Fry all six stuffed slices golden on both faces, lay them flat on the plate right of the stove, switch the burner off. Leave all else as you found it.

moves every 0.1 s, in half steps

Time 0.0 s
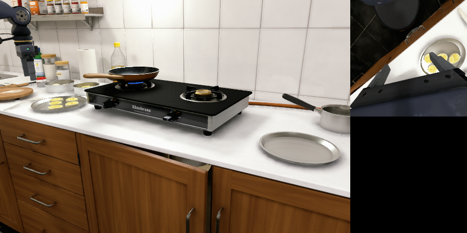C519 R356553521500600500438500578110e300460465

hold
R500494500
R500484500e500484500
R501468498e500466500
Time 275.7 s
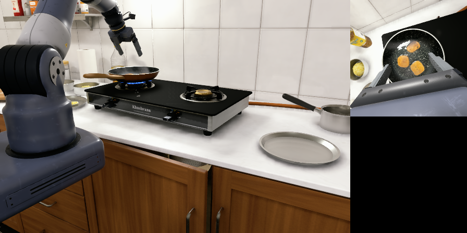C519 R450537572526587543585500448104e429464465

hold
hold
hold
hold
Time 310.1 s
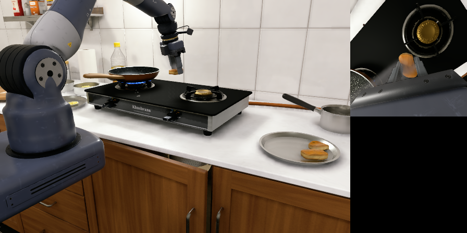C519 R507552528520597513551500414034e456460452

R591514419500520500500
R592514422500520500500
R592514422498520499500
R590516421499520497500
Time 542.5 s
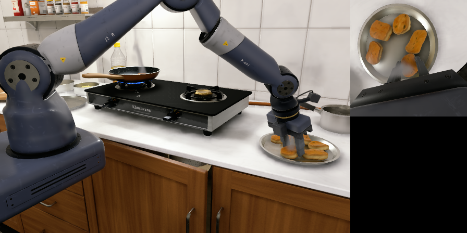C519 R589594431534592519548500412038e505484410

hold
hold
R497498501
hold
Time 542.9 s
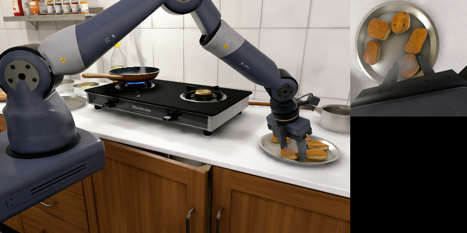C519 R589595431534592519548500412054e505484410

hold
hold
R498488499
R496476503500498500514
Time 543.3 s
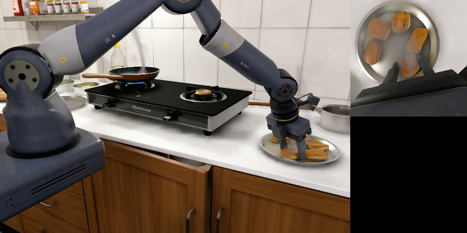C519 R589595431534592519548500412054e505484410

R483462516500496500500
R470454531500492500500
R452446552500488500500
R437446566499484502500
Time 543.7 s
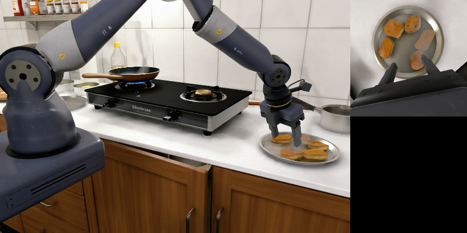C519 R583585438533592521553500415068e500475412

R427448581499482502500
R423452586498480504500
R419454588498478504500
R419456588499478502500
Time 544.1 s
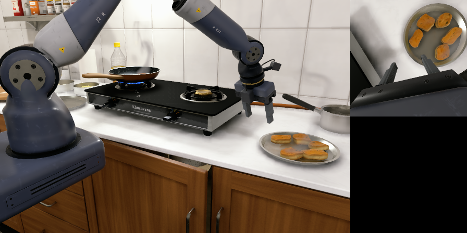C519 R567574456528593524565500424068e489464420

R418458590499478502500
R421460589498478504500
R421466589498478504500
R418470590499478502500
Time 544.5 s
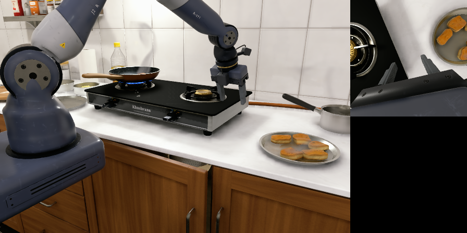C519 R549566477522594527577500436068e478457428

R416472594497476501500
R416474594496476503500
R416476594498478504500
R417478592499478502500
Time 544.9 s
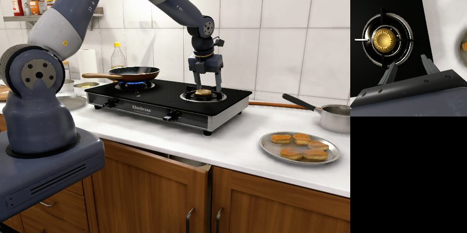C519 R531560498516595528587500451068e469455435

R417478592499478502500
R417478592499476502500
R417480592499476502500
R417480592497478501500
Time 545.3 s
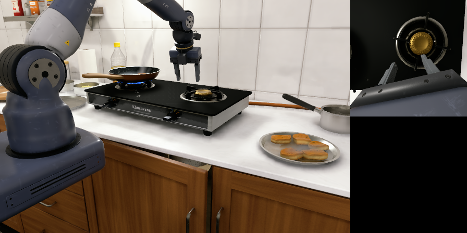C519 R512556518510595529594500467068e461456444

R419478593497478501500
R419478593499478502500
R417480592499478502500
R418482590497476501500
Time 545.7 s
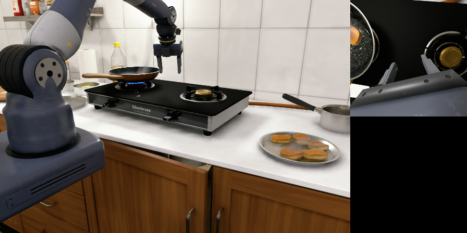C519 R494552540505596528599500483068e455460454

R417484592497476501500
R416490594499478502500
R419500593499478502500
R421508589498478499500
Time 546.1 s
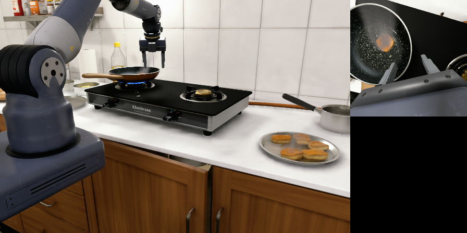C519 R476550561500597526600500500068e449471467

R428512580498480499500
R439512567500482500500
R458510548500488500500
R475506530500494500500
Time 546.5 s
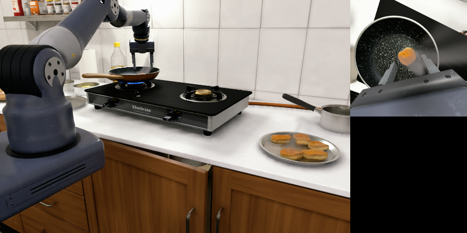C519 R462554576497597524599500514068e444489479

R488500514502496501500
hold
hold
R502498496
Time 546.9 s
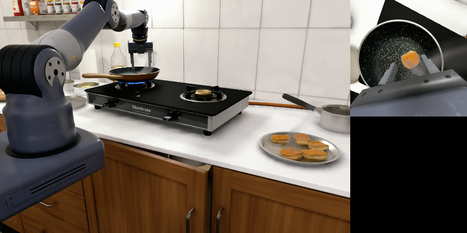C519 R460554578496597524599500515068e444493481

hold
R501504498
R501512498
R503524499
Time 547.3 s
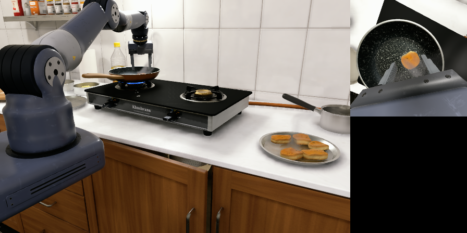C519 R460556578496597524599500515068e444493481

R503532499
R501534498
R501530498
R501522498
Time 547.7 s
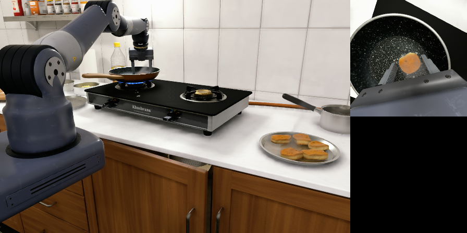C519 R461563578496597524599500515068e444496481

R501514498
R502506496
R500500496
hold
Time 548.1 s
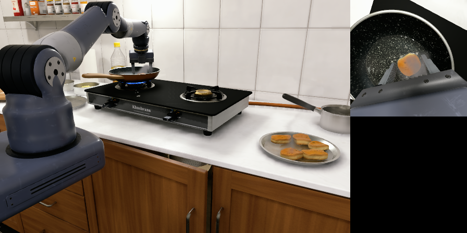C519 R461565578496597524599500515068e444496482

R499498497500500500474
hold
hold
hold
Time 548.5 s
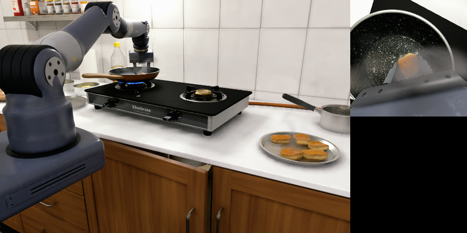C519 R461565578496597524599500515045e444496482

hold
hold
hold
hold
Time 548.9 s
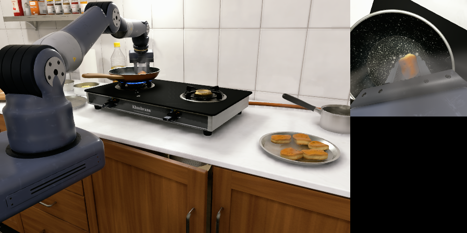C519 R461565578496597524599500515042e444496482

R502498496500500500497
R502496496500500500496
R502492496
R499486497500500500503
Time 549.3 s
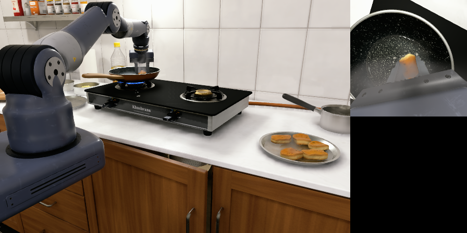C519 R461565578496597524599500515039e444496482

R499474497
R502464496
R508454489500502500500
R516448479500504500500
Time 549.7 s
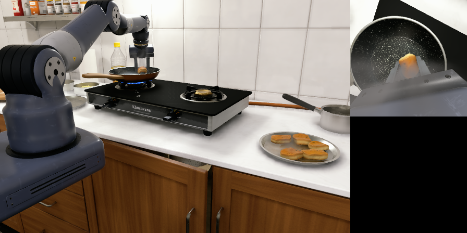C519 R461558578497597524599500515042e444494481

R530448461500508500500
R545456445500512500500
R564468427502518501500
R576480413500520500496
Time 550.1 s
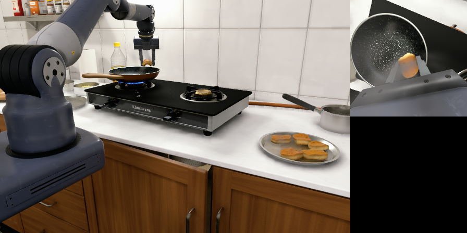C519 R471549567499597524600500505042e448478472

R581490407500522500500
R581500407500522500500
R581508407500522500500
R581512407500522500500
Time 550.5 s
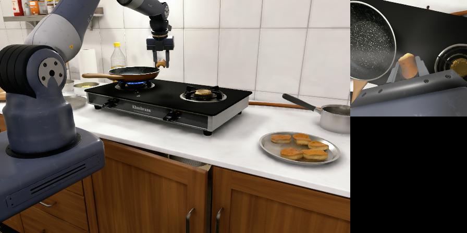C519 R489549547502597525599500489038e454464459

R580514409498522499500
R580516409498522499500
R579516411500522500500
R580516409500522500500
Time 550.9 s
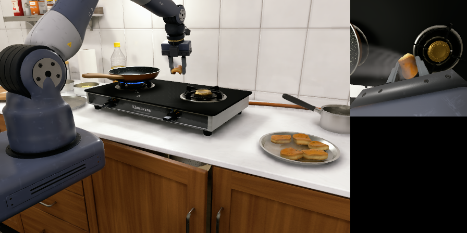C519 R507553528506597524596500472038e460459449

R581516407500522500500
R580516409498522499500
R579516411498522499500
R579518411500522500500
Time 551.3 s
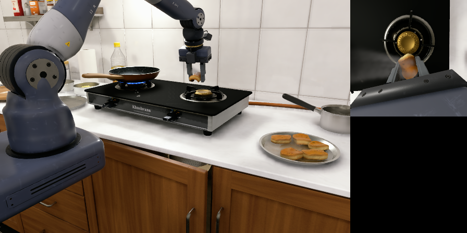C519 R525557508510597522590500456038e467457441

R578522408500520500500
R579524411498520499500
R578530413499522497500
R577534414501522498497
